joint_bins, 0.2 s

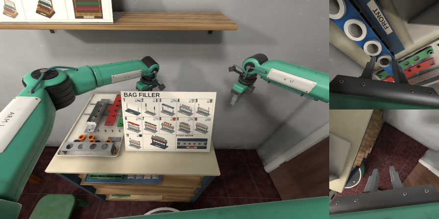R joints 89 61 -93 92 -91 86 -1, 616 -419 158, 1 0 -100, 53 -85 0, 27. L joints 90 9 -102 63 -97 84 -87, 734 54 123, 13 19 -97, -63 78 7, 40. Torso joints 656. Base. Camera 137 -9 628, 69 -6 -72, -8 -100 0

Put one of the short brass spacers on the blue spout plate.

128 128 128 128 128 128 128 63 134 130 131 131 131 134 127 92 128 128 128 128
